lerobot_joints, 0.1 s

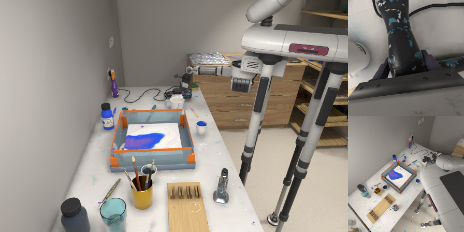R joints 81 81 -95 87 -89 66 -27, 756 -296 35, 31 19 -93, 52 -85 -1, 79. Torso joints 659. Base. Camera 40 1225 797, 39 -78 -50, -89 -45 1
{"j1.pos": 81.4, "j2.pos": 81.0, "j3.pos": -94.6, "j4.pos": 87.2, "j5.pos": -88.9, "j6.pos": 66.1, "j7.pos": -27.4, "grip.pos": 72, "t1.pos": 659.3, "forward.pos": 0.0, "left.pos": 0.0, "turn_left.pos": 0.0}

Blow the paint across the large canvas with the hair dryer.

{"j1.pos": 81.4, "j2.pos": 80.9, "j3.pos": -94.7, "j4.pos": 87.3, "j5.pos": -89.1, "j6.pos": 66.0, "j7.pos": -27.4, "grip.pos": 62, "t1.pos": 659.5, "forward.pos": 0.0, "left.pos": 0.0, "turn_left.pos": 0.0}
